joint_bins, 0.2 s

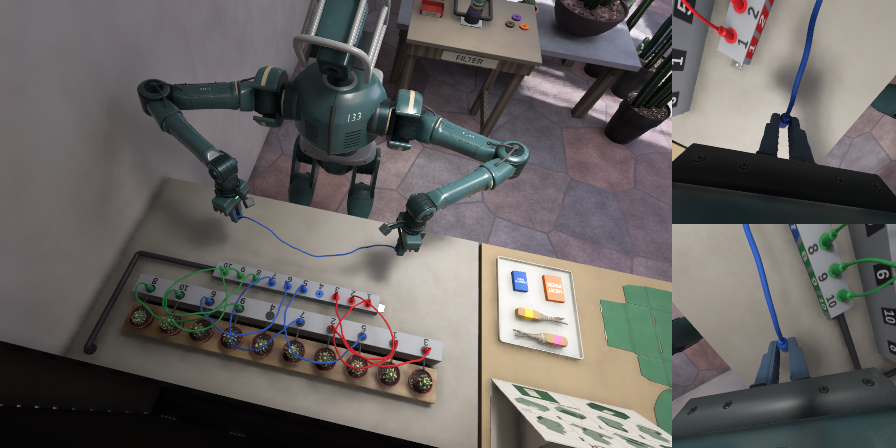R joints 114 63 -114 125 -88 78 -14, 388 -248 955, 12 2 -99, 95 -28 11, 13. L joints 112 68 -112 124 -89 78 -22, 392 273 950, 12 -3 -99, -97 -24 -11, 13. Torso joints 368. Base. Camera 897 107 1919, -49 -4 -87, -18 98 6

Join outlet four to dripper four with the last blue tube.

125 132 139 110 143 112 113 0 124 130 137 115 145 110 120 0 128 128 128 128
